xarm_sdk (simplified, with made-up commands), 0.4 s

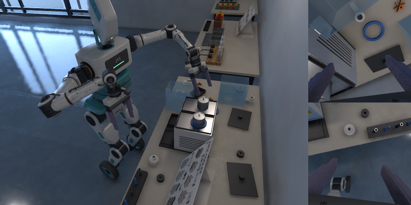R 423 -301 1037, 15 -2 -99, -10 -100 0, 100. L 613 282 938, 44 -10 -89, 22 97 0, 116. Base. Camera 1040 -854 1809, -46 62 -63, 83 56 -6
right.set_servo_cartesian([423.5, -300.5, 1036.5, 179.9, -8.5, -5.5])
right.set_gripper_position(662)
left.set_servo_cartesian([613.5, 281.9, 938.5, -179.8, 27.0, 167.2])
left.set_gripper_position(770)
base.move(0.0, 0.0, 0.0)

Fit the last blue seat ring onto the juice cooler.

right.set_servo_cartesian([423.7, -300.4, 1036.6, 179.8, -8.5, -5.5])
left.set_servo_cartesian([648.3, 318.0, 860.4, -180.0, 32.8, 159.4])
